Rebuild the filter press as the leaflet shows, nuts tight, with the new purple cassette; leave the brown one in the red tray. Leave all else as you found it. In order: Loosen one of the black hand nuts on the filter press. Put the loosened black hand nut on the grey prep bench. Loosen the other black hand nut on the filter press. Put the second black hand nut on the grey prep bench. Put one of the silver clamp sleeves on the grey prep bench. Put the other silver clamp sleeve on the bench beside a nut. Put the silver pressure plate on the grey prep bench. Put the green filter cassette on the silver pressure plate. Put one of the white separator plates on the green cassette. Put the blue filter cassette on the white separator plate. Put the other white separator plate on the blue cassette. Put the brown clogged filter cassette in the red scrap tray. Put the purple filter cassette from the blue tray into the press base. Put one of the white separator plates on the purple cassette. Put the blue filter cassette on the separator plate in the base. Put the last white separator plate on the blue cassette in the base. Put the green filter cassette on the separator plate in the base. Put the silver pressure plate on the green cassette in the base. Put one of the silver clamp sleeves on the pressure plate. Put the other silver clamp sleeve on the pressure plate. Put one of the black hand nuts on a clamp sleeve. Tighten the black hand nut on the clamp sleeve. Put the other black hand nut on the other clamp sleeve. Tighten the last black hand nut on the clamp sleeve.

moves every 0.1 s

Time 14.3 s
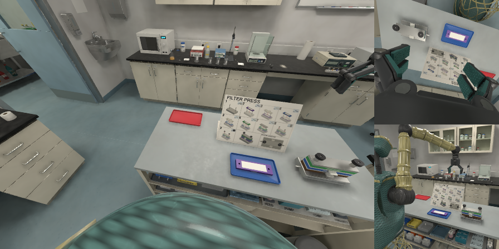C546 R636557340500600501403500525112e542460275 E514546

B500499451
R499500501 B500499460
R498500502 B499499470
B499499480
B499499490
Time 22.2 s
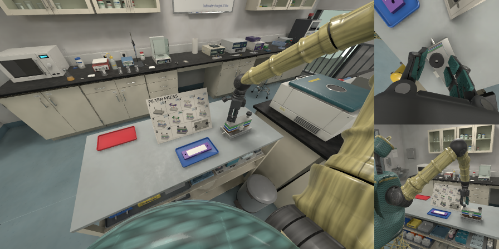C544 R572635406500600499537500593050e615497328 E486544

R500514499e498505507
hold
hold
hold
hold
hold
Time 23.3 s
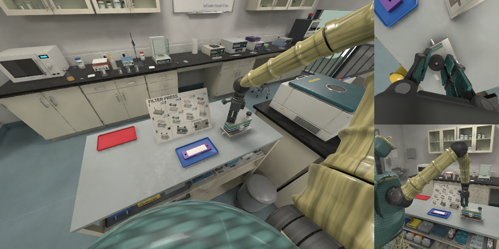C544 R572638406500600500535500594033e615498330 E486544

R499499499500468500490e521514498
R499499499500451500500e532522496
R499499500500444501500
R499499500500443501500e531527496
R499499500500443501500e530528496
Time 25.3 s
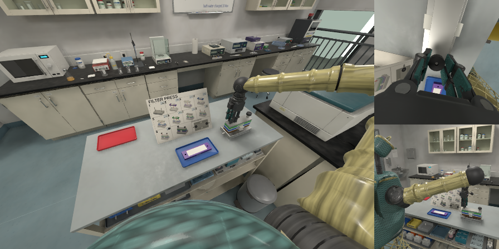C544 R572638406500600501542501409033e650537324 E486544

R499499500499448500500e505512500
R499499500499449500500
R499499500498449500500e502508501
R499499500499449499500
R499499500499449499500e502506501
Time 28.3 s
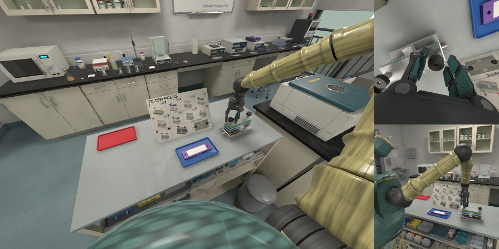C544 R572638407500600500406500534046e624505328 E486544

R500499499500556500500e469476503
R500500499500556499500e466477504
R499500500500555499500
R499499500500555500500e460478505
R499499499500555500500e459480505
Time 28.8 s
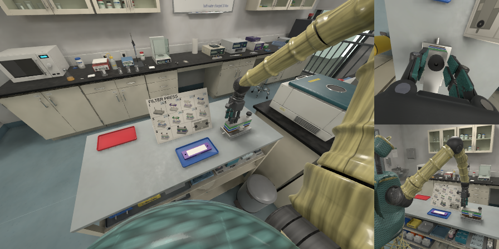C544 R572638407500600500481500598046e605493331 E486544

R500499499500555499500e458482505
R500500499500555499500
R499500500500555499500e457487505
R499499500501545500500
R500499500501523500500
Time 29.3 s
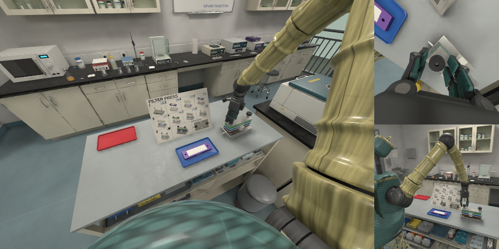C544 R573637407500600500567500575046e584485334 E486544

hold
hold
hold
R499499499500477500460
R499499499500454500460e537509496
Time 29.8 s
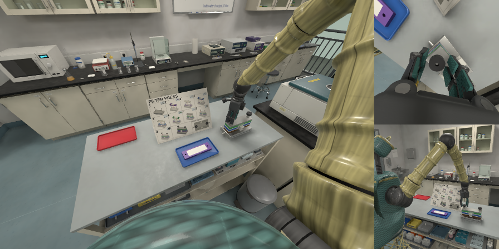C544 R573637406500600500549500587042e585485333 E486544

R500499500500444500460
R500500500499444500466e546517495
R499500499499444500500
R499500500499444501500e547523495
R499500500499443501500e546525495
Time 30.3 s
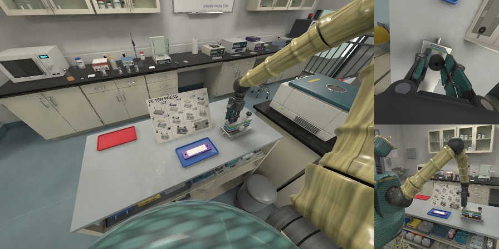C544 R572637406501600501450500586033e607494330 E486544

R499500500499443501500
R499500500499444500500e540528496
R499500500499445500500
R499500500499444500500e532528497
R499500500499444500500
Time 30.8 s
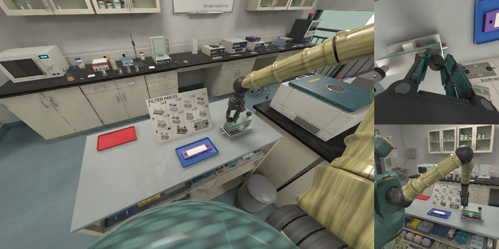C544 R572637406501600500400501500032e627507328 E486544

R499500501499444500500e526526498
R499500501499444500500
R499500501500445501500e520524498
R499500500500447501500
R499500500499447501500e517522498
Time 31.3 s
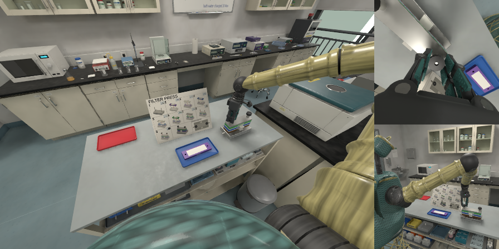C544 R573637406501600501448501415032e638519326 E486544

R499500501499446501500
R499500500499447501500e514520499
R499500500499447501500
R499500500498447501500e510517500
R499500500498447500500
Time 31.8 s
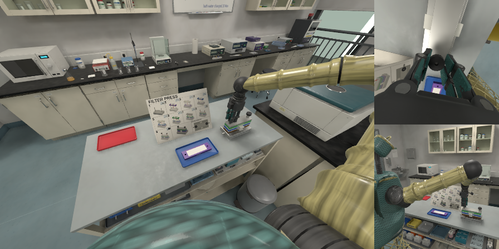C544 R572638406500600501543501410032e645529325 E486544

R499500500499447500500e507515500
R499500500499446500500
R499500500499446500500e505512501
R499500500499447499500e506515502
R499500500499447499500e507518501
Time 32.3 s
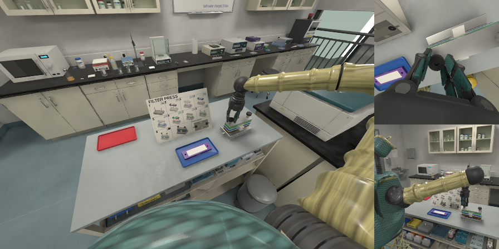C544 R572637406500600501599500487032e650536324 E486544

R499500500499448499500e507519501
R499500500499455499500
R499500500500474500500
hold
hold
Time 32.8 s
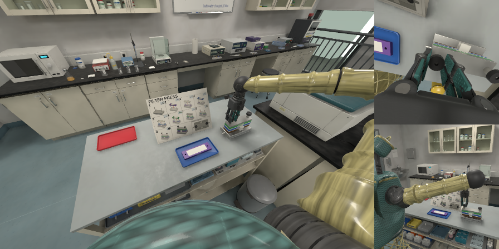C544 R572637407500600500592500538032e652542324 E486544

R500500500500521500513e499500501
R499500500500543499500
R498500499500552500500e487474502
R498500499501552500500e480460502
R499498499501553499500
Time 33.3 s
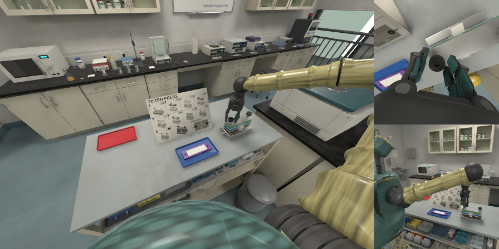C544 R572638407500600500592500461046e647532325 E486544

R500498499500553499500
R501500500500553500500
R500500500500553500500e490485501
R499499500500554500500
R499498500500554500500e488483501
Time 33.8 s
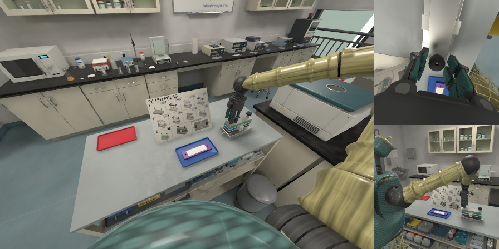C544 R572637407500600500517500401046e640522326 E486544

R499499499500554499500
R499500499500554499500e483480502
R499499500501555500500
R499499500501556500500e480478502
R500499499500556500500
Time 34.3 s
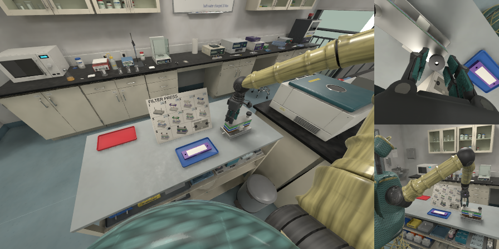C544 R572637407500600500424500435046e631511327 E486544

R499499499500556500500e473476504
R499499500500556499500
R500499500500555499500e467476505
R499499499500555500500
R500500499500556500500
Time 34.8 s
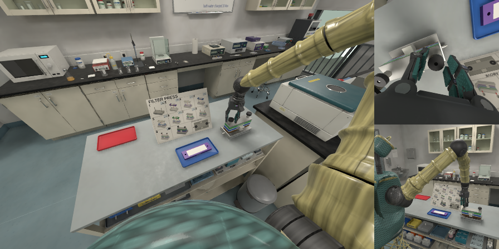C544 R572637406500600500405500532046e614498329 E486544

R500500499500556500500e460478505
R499499500500556500500
R499499499500556500500e458483505
R500499500500555499500
R500500499500555499500e457487506
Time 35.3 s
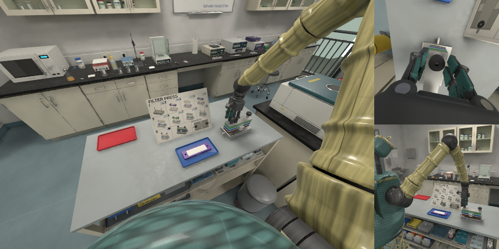C544 R572637407500600500480500598046e591487333 E486544

R499499500500556500500
R499499500500545500500
R500499500500523500500
hold
hold
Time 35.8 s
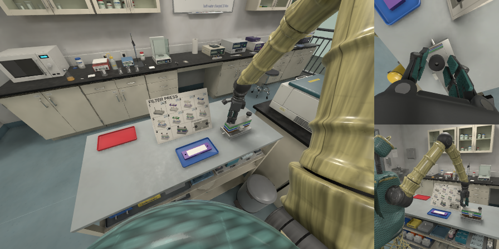C544 R572637407500600500532500595046e577484334 E486544

R500500499500476500460e519504497
R499500500500453500460e537508495
R500500500500445500460e544511495
R500500499500444500466
R500500500500444500500e547517494
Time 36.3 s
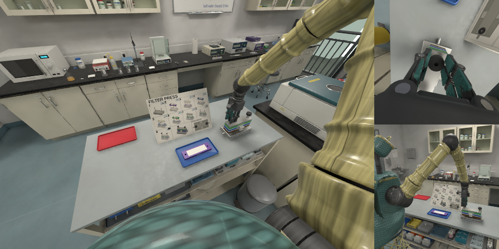C544 R572637406501600500449500586034e593488332 E486544

R500500500499444501500
R500500500499444501500
R500500501500444501500e544524495
R499500501500444501500
R499500501500444501500e540528496
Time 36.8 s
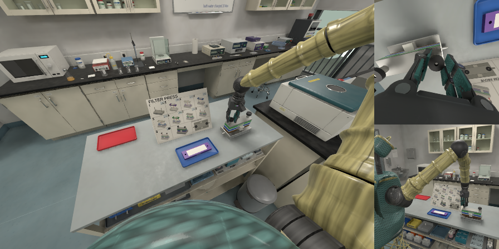C544 R572637406501600500400501500034e616499329 E486544

R499500501500444501500
R499500501500444501500e534528496
R499500501500444501500
R499500501500444501500e528528496
R498500501499444501500
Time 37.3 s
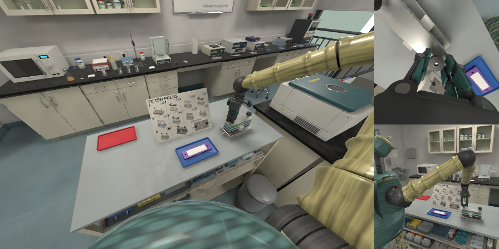C544 R573637406501600500450501413034e632512327 E486544

R498500501499445501500e523526498
R498500501499445501500
R498500501499446502500e518523498
R498500500499447501500
R498500500499447501500e513520499
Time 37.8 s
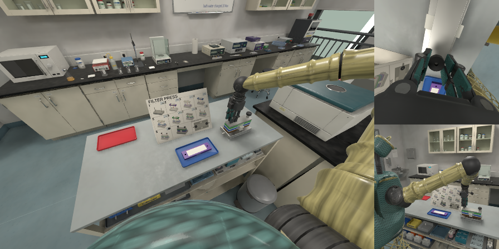C544 R572637406501600501547500412033e641523326 E486544

R498500500499447500500
R498500500499447500500e509516500
R498500500499447500500
R499500500499446500500e507514500
R499500500499446500500e508516500
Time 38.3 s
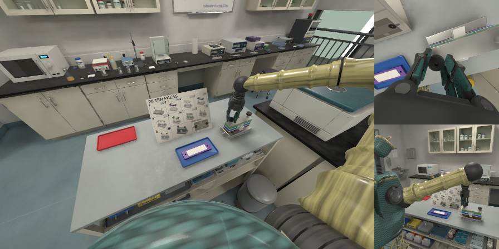C544 R573637407500600500600500491033e647532325 E486544

R499500500499447500500e510520500
R499500500500459500500e511522499
R499500500500480500500
hold
hold
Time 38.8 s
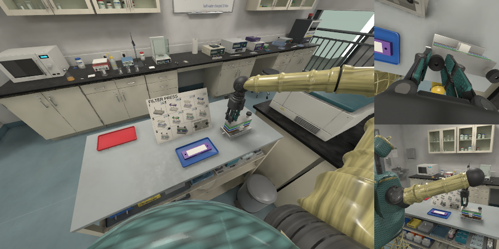C544 R572637407500600500593500538033e651539325 E486544

R499500500500522500513e486473502
R499500500500544500500e477457503
R499500499500553499500
R499499499500554499500
R500498499500554500500e489483501
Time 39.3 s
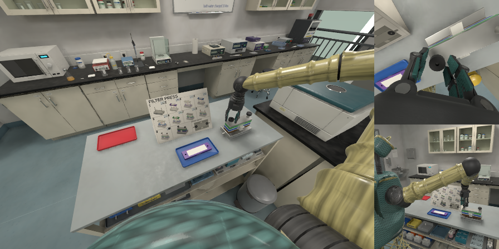C544 R573637407500600500591500458046e643525326 E486544

R501499500500553500500
R500500500501553500500e487483501
R498499499501553499500
R498499498500554499500e483480502
R499498500500555500500
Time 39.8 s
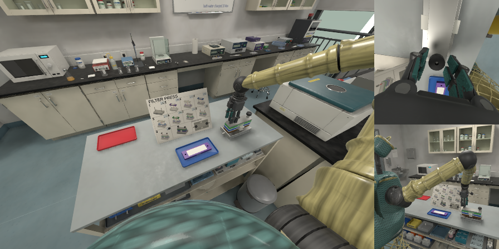C544 R572637407500600500514500401046e635515327 E486544

R500500500500556500500e479478503
R500500500500556500500
R499499499500556500500e473475503
R499498499500555499500
R499499499500555499500e467475504
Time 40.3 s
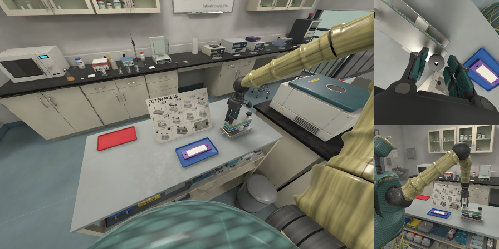C544 R572637407500600500422500438046e621502329 E486544

R499500500500556499500
R500500500500556500500
R500499500500556500500e461479504
R499499499500556500500
R500499499500555499500e458483505
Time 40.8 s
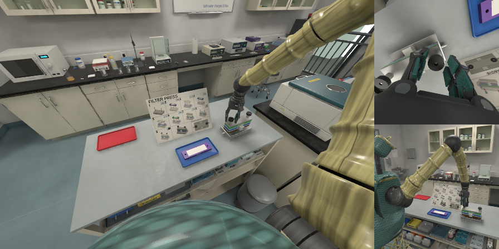C544 R572637407500600500407500537046e600490331 E486544

R500500499500555499500
R499500500500556499500
R499499500500556500500e457489505
R499499500500555500500
R500499499500555499500e459494505
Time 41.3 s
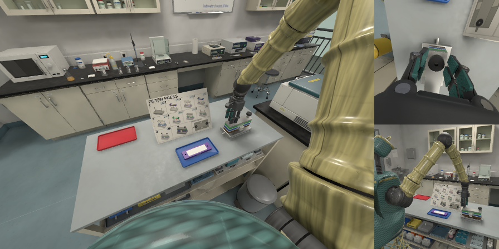C544 R572637407500600500485500599046e577484334 E486544

R500500499500555499500
R499500500501541500500
R499499500500519500500
hold
hold
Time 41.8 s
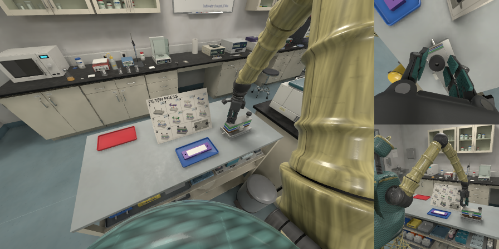C544 R572637407500600500532500595046e564483336 E486544

R500500500500495500460
R500500500500476500460
R500500499500456500460
R500500499500446500500e543504494
R500500499500444501500
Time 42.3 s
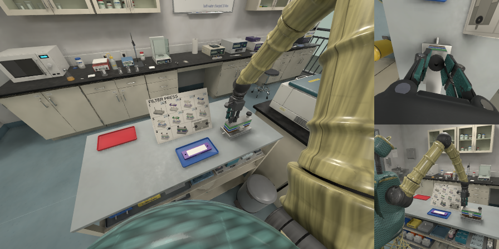C544 R572637407501600500469500595033e575483334 E486544

R500500500500443501500
R500500500500444501500
R499500500500444501500e548515495
R499500501499444501500
R499500501499444501500e549521495
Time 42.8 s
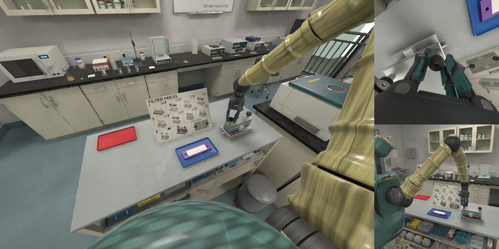C544 R572637406501600500402501520033e598489331 E486544

R499500501500444501500
R499500501500444501500
R499500501500445501500e542526495
R499500501500445501500
R499500501500444501500e538529496
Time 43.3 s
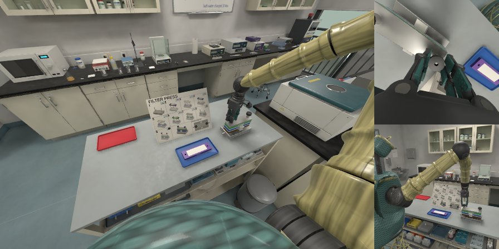C544 R573637406501600500433501426033e620501329 E486544

R498500501499444501500
R498500501499444502500e532529496
R498500501499444502500
R498500501499444501500e526528497
R498500501499445501500
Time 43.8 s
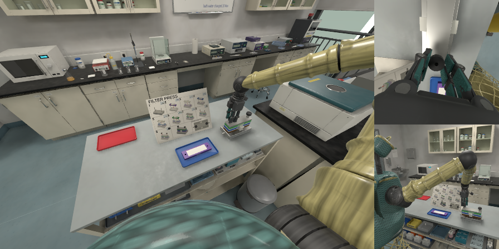C544 R573637407501600501530500405033e635515327 E486544

R498500501499446501500
R498500500499447501500e515521499
R498500500499447500500
R498500500499447500500e512519500
R498500500499447500500
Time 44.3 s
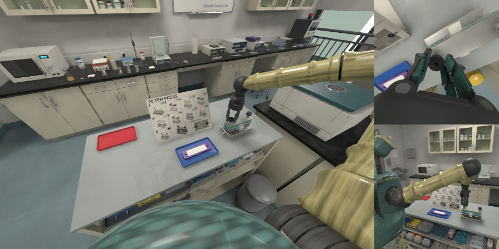C544 R572637407500600501596500473033e643525325 E486544

R499500500499447500500e509516500
R498500500499447500500e517531499
R499500500499460500500e518534499
R499500500500481500500
hold
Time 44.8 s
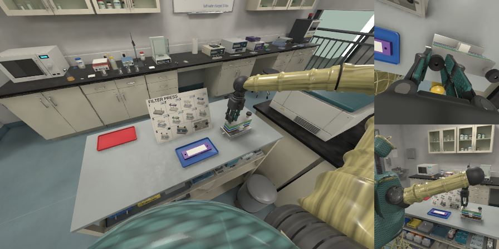C544 R572637407501600500592499538033e649537325 E486544

hold
R499500500500522500513
R500500500500543500500e498495500
R499500500500552500500
R499500499500552500500
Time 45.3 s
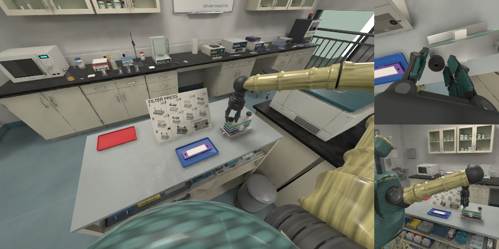C544 R572637407500600500598500479046e649535325 E486544

R499499499501552500500e495489500
R499499499501552500500
R499499500500551500500e494490501
R499500500500551500500
R499500500500552499500e492487501
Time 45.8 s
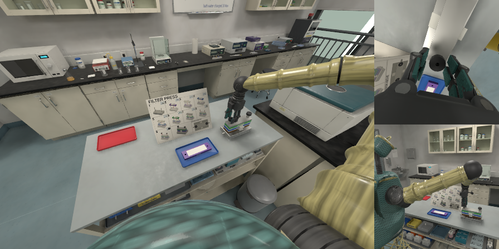C544 R572637407500600500539500408046e645529325 E486544

R500499499500553499500
R499498499500554500500e490484501
R499499499500554500500
R499500500500554500500e488483501
R500499500500554499500
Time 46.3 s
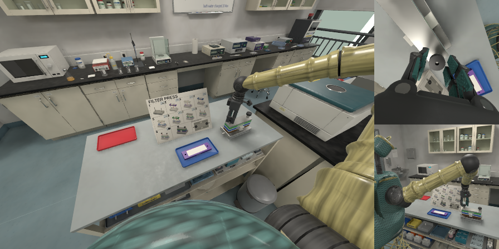C544 R572637407500600500443500418046e639521326 E486544

R500499499500554499500e484480502
R499499499500554500500
R499500499500554500500e481479502
R499499500500554499500
R499499500500554499500e475477503
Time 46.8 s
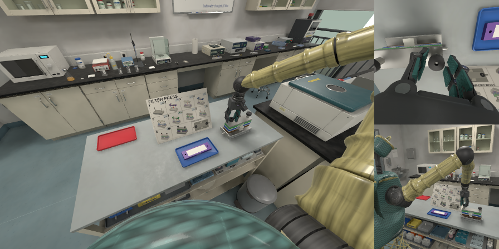C544 R572637407500600500400500504046e628509328 E486544

R499499500501554500500
R500499499501554500500e471476502
R500499499500553500500
R499499499500553500500e465477504
R499499500500554499500e463478505
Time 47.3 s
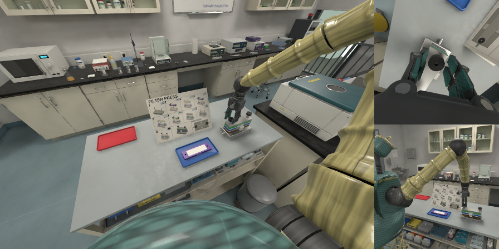C544 R572637406500600500450500587046e612496329 E486544

R499499500500554499500
R499500500500554500500e459481505
R500500499500540500500
R500499499500518500500
hold
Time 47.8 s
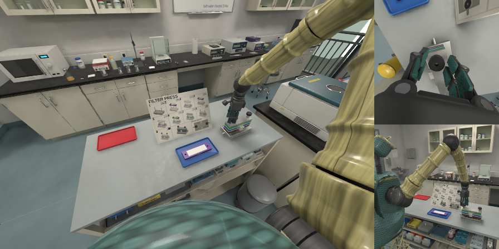C544 R572637407500600500515500599046e596488332 E486544

hold
R500500500500496500460
R499500500500477500460e519508498
R499500500500456500460e536516496
R500500500500445500490
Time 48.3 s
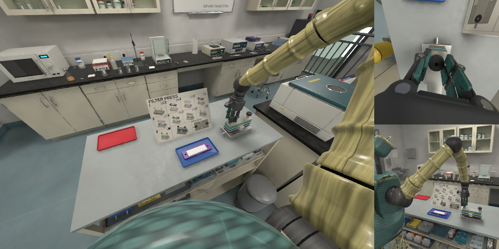C544 R572637406500600500472500596034e603491331 E486544

R500500500500443500490e543523495
R500500501500444501490
R499500501500444501500e541528495
R499500501500443501500
R499500501500443501500e534528496
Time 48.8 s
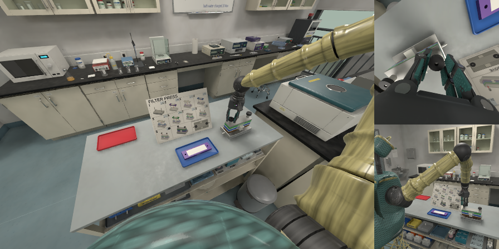C544 R572636406500600500403500524033e623504328 E486544

R499500501500443500500e531528497
R499500501500443501500
R499500501500444501500e524526498
R499500501500444501500
R499500501500444501500e520524498
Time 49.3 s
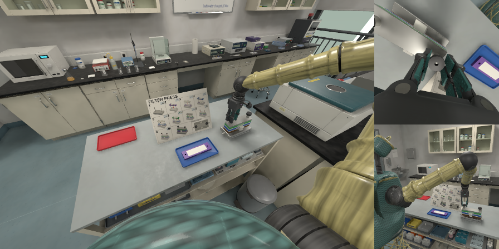C544 R573637406501600500430501428033e636517326 E486544

R498500501500445501500e517524499
R498500501499446501500
R498500501499446501500e513520499
R498500501499446501500
R499500501499446501500e511518499
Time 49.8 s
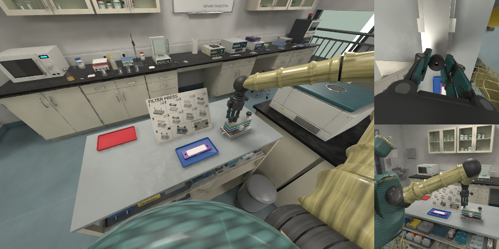C544 R572636407501600500523500403033e644526325 E486544

R499500501499446501500
R499500501499447500500e509515500
R499500501499447500500
R499500501499446500500
R498500500499446500500e508517500
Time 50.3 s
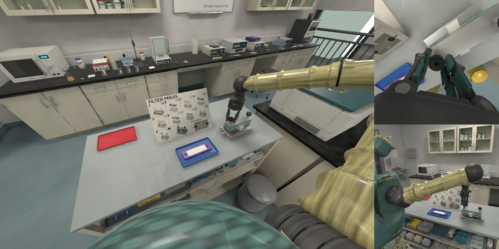C544 R572637407501600500594499466033e648533325 E486544

R499500500500446500500e511521498
R500500500500447501500e510520498
R499500500500448501500e507516499
R499499500500455500500e505512499
R499497500500474500500
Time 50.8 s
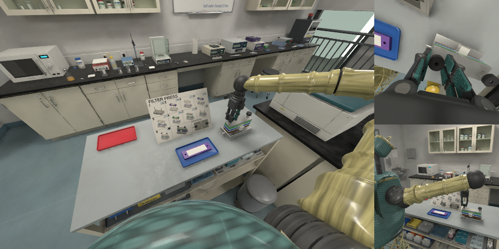C544 R572636407500600500586500552033e652542324 E486544

R500496500
hold
R499498500
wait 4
R499499500
hold
hold
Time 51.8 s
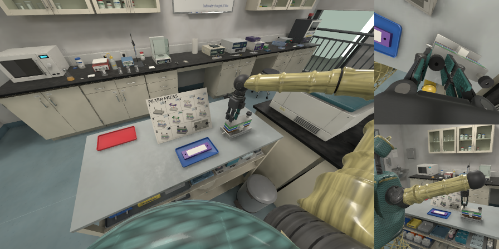C544 R572635407500600500584500554033e652542324 E486544

R499494500
R499489498500503500500
R496487488500519500500
R493489477500537499500
R490500470501546499500e500479489
